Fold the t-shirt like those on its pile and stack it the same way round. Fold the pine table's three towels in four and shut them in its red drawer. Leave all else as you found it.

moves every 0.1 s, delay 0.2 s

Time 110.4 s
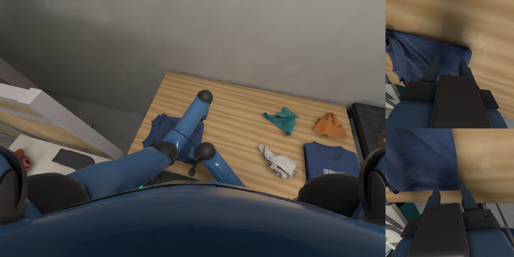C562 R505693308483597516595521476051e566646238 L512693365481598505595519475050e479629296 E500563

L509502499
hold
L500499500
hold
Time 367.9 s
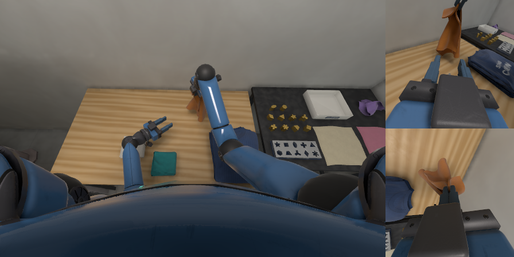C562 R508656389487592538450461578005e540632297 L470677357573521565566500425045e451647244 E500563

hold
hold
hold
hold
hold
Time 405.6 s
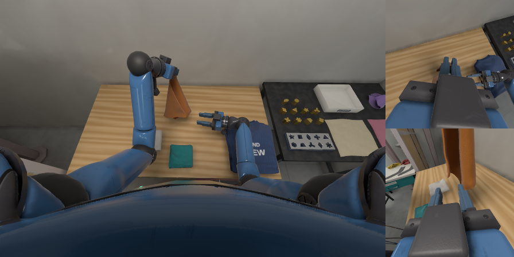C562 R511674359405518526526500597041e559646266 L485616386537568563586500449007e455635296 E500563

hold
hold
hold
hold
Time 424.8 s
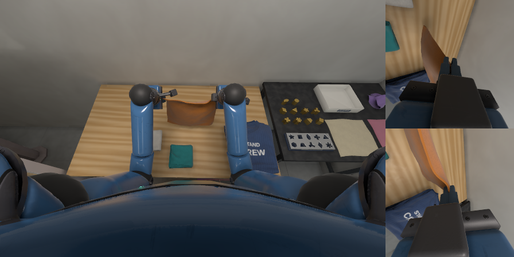C562 R532642367491582557501443582003e551644272 L467642366510582557501443582007e452645271 E500563

R500511484497500499500 L498511484497500499500
R500512482497500499500 L498512482497500500500
R501513481497500499500 L499513481496500500500
R501513481496500499500 L499514481496500500500
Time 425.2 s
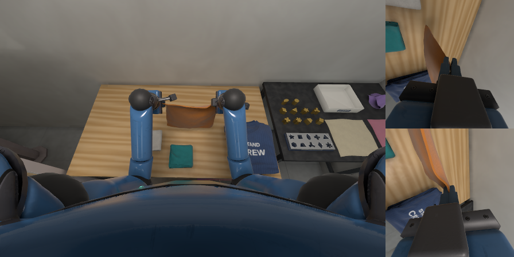C562 R532646361493584553500447585003e552646267 L466646360510584554500446584007e451646265 E500563

R501514480496500500500 L499514480496500500500
R501515481496500500500 L499514481496500500500
R501514486496499500500 L500514486496500500500
R501515492496499500500 L500515493496500500500
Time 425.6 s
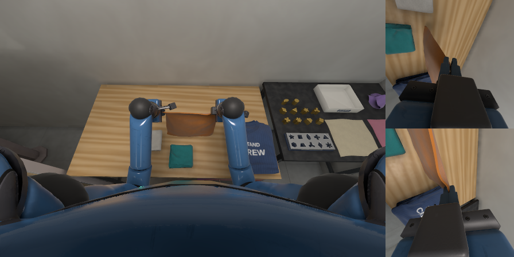C562 R533653352493587549500451587003e554647259 L466653352510587548500451587007e450647257 E500563

R501517502496500500500 L499517502496500500500
R501517510497500500500 L499518509496500500500
R501517515497500500500 L499517515497500500500
R500516516497500500500 L499516516497500500500
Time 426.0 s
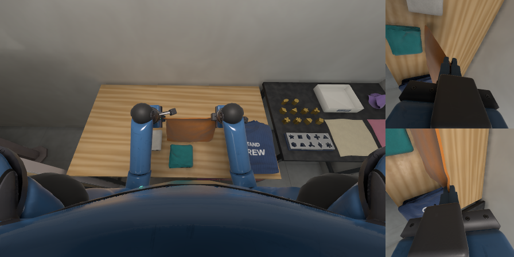C562 R533660351493590544500456590003e555647259 L465660351510590543500457590007e450647258 E500563

R500514516498500500500 L500514516
R500513515498500500500 L500512516499500500500
R500511516 L500511516499500500500
R500511517499500500500 L500511517498500500500
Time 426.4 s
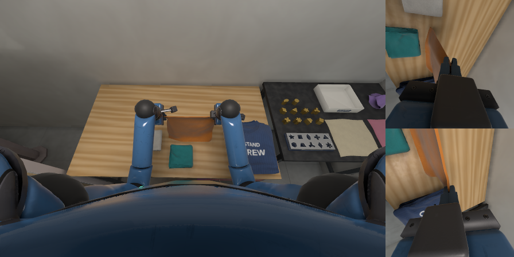C562 R533667357493591540500460592003e554646264 L465667357510591540500460592007e451647262 E500563

R500511518498500500500 L500511517
R500511518 L499511518499500500500
R500511517 L499512517
R500512517 L500511517
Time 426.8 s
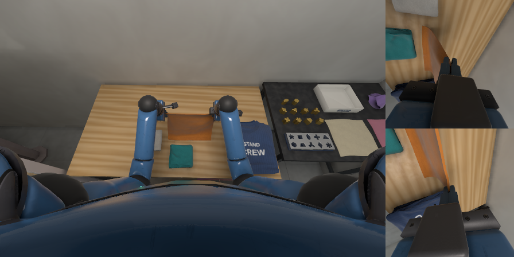C562 R533673366493592537500462593003e553645270 L465673366510592537500463593007e451645269 E500563

R500511517499500500500 L500511516
R500511516 L500511517500500499500
R500511517 L500511517
R500512517 L500511517499500500500
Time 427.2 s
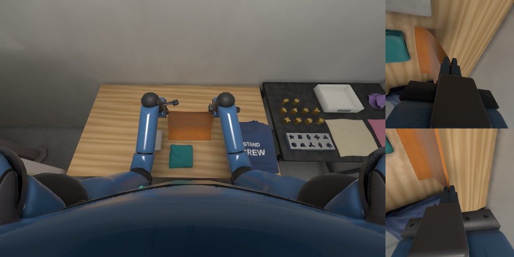C562 R533678373492593537500463593003e552643277 L465678373510592537500463593007e452644275 E500563

R500512517 L500511517
R500511517 L500511518
R500510517 L500511517
R500510517 L500511517
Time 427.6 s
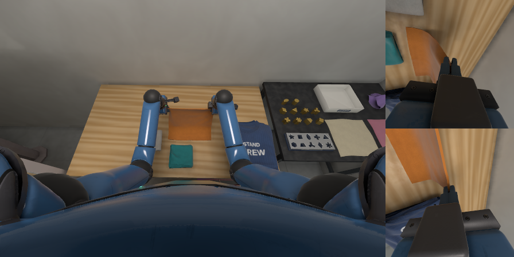C562 R533683381492593536500463593003e551641283 L465683381511593536500464593007e452641282 E500563

R500510518 L500510518501500500500
R501511518501500499500 L500510518502500500500
R501510518502500499500 L499510518503500500500
R500510518503500500500 L499510518503500500500
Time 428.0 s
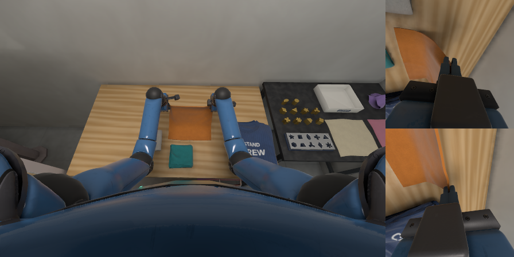C562 R533688389493593537500463593003e550638290 L465688389511593536500464593007e452639289 E500563

R500510518 L500509518502500500500
R500509518502500500500 L500509518502500500500
R500509519503500500500 L500509519503500500500
R500510518503500500500 L500509518
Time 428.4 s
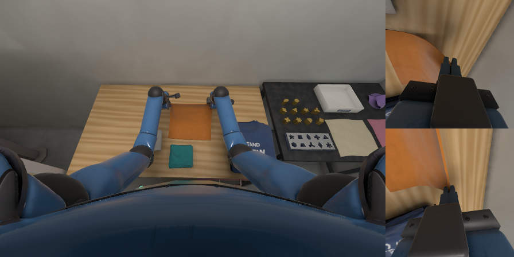C562 R533693398493592540500460592003e550634296 L465693397511591539500460592007e453635296 E500563

R500508516502500500500 L499508517502500500500
R500506514 L499507515502500500500
R500504511501500500500 L500505510502500500500
R500503507 L500502507
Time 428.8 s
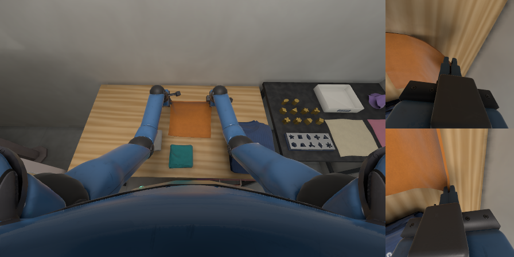C562 R533698405493590543500457590003e549629303 L465697405511590542500457591007e453630303 E500563

R500501503501500500500 L500501503
hold
hold
hold
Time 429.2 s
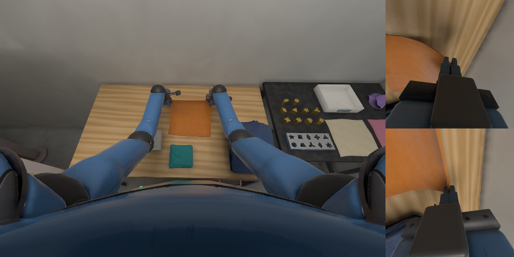C562 R533699408493590544500456590003e549627305 L465699408511589543500456590007e453629305 E500563

hold
hold
R499500497501500500500 L499499497501500500500
R499500493502500500500 L499499494502500500500
R498500488503500500500 L498500490504500500500
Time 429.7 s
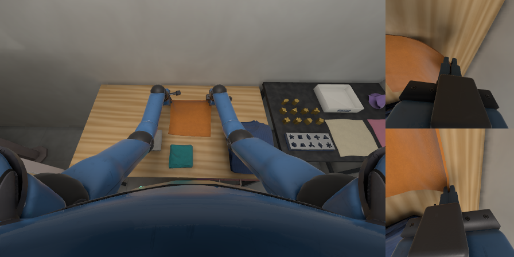C562 R533699408493589544500456590003e549628305 L465699408511589544500456590007e453629304 E500563

R497499484505500500500 L498500487505500500500
R497501481506500500500 L497501484506500500500
R498502481506500500500 L497501483506500500500
R499502481506500499500 L498503482506500500500
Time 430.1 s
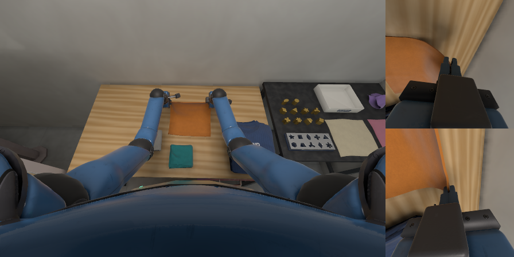C562 R532699402493587549500451587003e549635294 L464699403511586549500451587007e452636294 E500563

R499503481507500499500 L499503484507500500500
R499505482506500500500 L499505485506500501500
R500506482505500500500 L500506485505500501500
R500508482505500500500 L500508484505499500500
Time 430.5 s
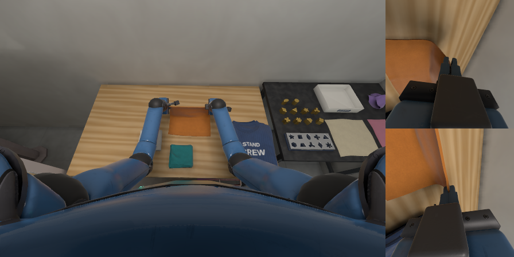C562 R531700394494582557500443582003e551641281 L463700396510581557500442582007e452641282 E500563

R500510482505500500500 L500510484505499500500
R500511483505500500500 L500511485505500500500
R500512483505500500500 L500512486505500500500
R500513483505500500500 L501513486504500501500
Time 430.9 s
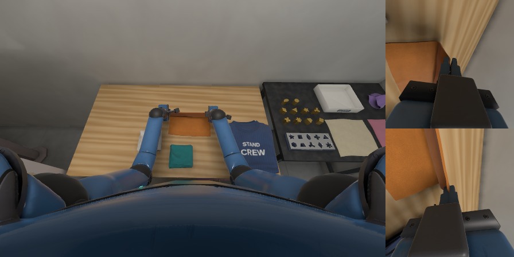C562 R531704386494578563500437578003e552645271 L463704389509577563500436577007e451645273 E500563

R500513483505500500500 L501513486504500501500
R500513484505500500500 L500513486505499500500
R500512484504500500500 L500513486504499500500
R500512483504500500500 L500512486504500500500
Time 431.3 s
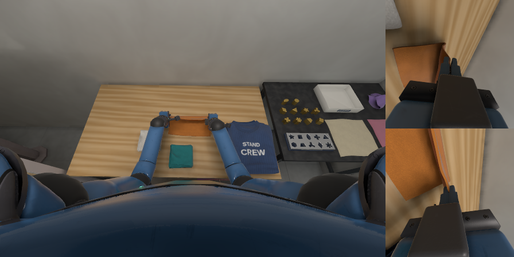C562 R531710378494573568500432573003e554647262 L463710383509572568500431573007e451646265 E500563

R500512483504500500500 L500512486504500501500
R500513483503500500500 L500513486503499501500
R500513484503499500500 L500513487503499500500
R500514485504499500500 L500514487503500500500
